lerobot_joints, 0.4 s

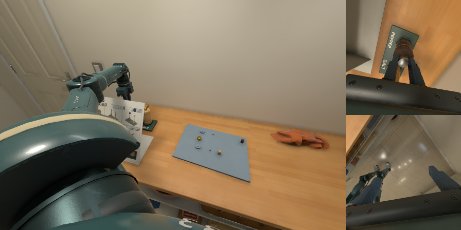R joints 135 4 110 77 41 83 110, 389 -547 1253, 0 0 -100, 0 -100 0, 110. L joints 76 77 -78 34 -90 86 86, 345 743 1029, 0 0 -100, 78 62 0, 24. Torso joints 498. Base. Head 47 37. Camera 88 62 1440, 55 58 -60, 73 -68 0
{"right_j1.pos": 134.7, "right_j2.pos": 4.0, "right_j3.pos": 109.9, "right_j4.pos": 77.3, "right_j5.pos": 41.1, "right_j6.pos": 82.7, "right_j7.pos": 110.3, "right_grip.pos": 100, "left_j1.pos": 76.0, "left_j2.pos": 76.7, "left_j3.pos": -78.4, "left_j4.pos": 34.5, "left_j5.pos": -90.3, "left_j6.pos": 86.3, "left_j7.pos": 86.0, "left_grip.pos": 22, "t1.pos": 498.2, "forward.pos": 0.0, "left.pos": 0.0, "turn_left.pos": 0.0, "pan.pos": 46.9, "tilt.pos": 37.0}

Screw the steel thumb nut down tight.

{"right_j1.pos": 134.2, "right_j2.pos": 3.7, "right_j3.pos": 110.4, "right_j4.pos": 78.6, "right_j5.pos": 41.6, "right_j6.pos": 81.4, "right_j7.pos": 109.9, "right_grip.pos": 100, "left_j1.pos": 72.0, "left_j2.pos": 76.1, "left_j3.pos": -75.6, "left_j4.pos": 33.7, "left_j5.pos": -89.8, "left_j6.pos": 84.8, "left_j7.pos": 35.0, "left_grip.pos": 14, "t1.pos": 507.3, "forward.pos": 0.0, "left.pos": -0.2, "turn_left.pos": 0.0, "pan.pos": 46.8, "tilt.pos": 36.9}
